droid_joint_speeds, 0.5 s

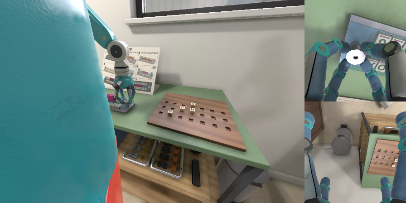R joints 99 38 -52 83 102 -115 -19, 450 -108 410, -1 0 -100, 0 100 0, 126, tips 0 -73 123, 72 0 123, 0 72 123, -72 0 123. L joints -6 110 -37 125 -98 43 -138, 228 508 50, 0 0 -100, -98 -21 0, 25, tips 0 19 123, 19 0 122, 0 -19 123, -19 0 123. Torso joints 472. Base. Head 60 30. Camera 122 78 290, 43 75 -50, 87 -50 0

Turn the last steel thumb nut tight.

[0.00, 0.00, 0.00, 0.00, 0.00, 0.00, 0.00, 0.00, 0.000, 0.000, 0.000, 0.000, 0.000, 0.000, 0.000, 0.000, 0.000, 0.000, 0.000, 0.000, 0.11, 0.22, 0.09, 0.05, 0.34, 0.04, -0.12, 0.45, 0.000, 0.042, 0.000, 0.043, 0.000, 0.000, 0.000, -0.044, 0.000, -0.044, 0.000, 0.000, 0.000, 0.000, 0.000, 0.000, 0.00, 0.00]
